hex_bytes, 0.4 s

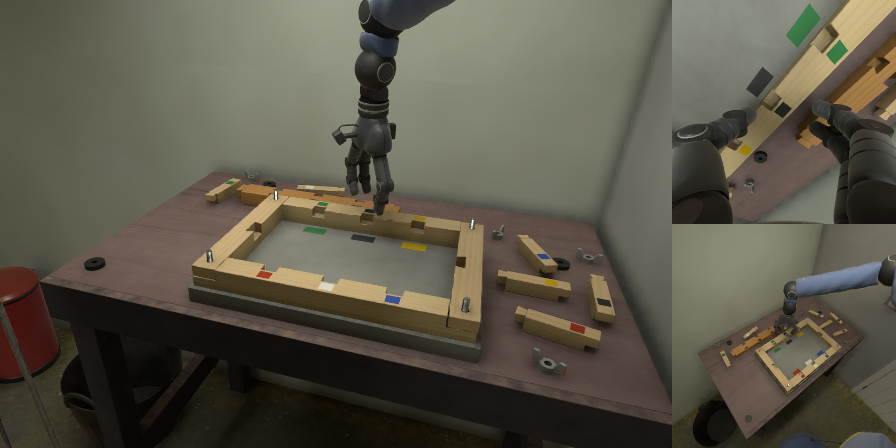R 81 387 918, 2 100 7, -36 -6 93, 72, tips 0 -48 177, 15 46 178, -15 47 178. Base. Camera 499, 1 45 89, 100 -3 0

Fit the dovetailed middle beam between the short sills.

956BCD83F7B57E2B8085E800800800800800800800800800800800800
